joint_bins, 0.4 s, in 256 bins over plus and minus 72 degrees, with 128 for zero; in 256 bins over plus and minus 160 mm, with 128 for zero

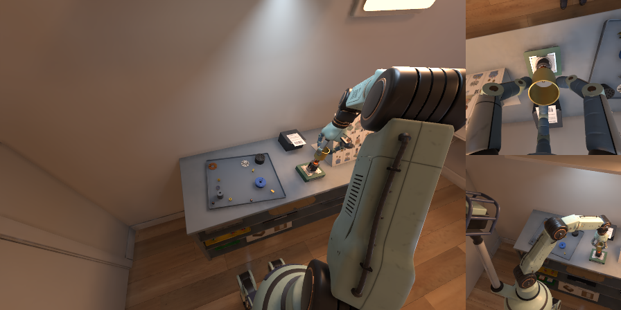R joints 42 31 84 6 59 -95, 405 -372 986, -1 0 -100, 64 77 -1, 44, tips 0 -30 146, 27 16 146, -26 15 146. Torso joints 268. Base. Camera 48 186 1515, 64 -20 -74, -30 -95 0

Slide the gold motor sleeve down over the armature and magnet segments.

127 133 131 128 120 128 52 128 128 128 128 128 128 128 128 128 128 128 128 128
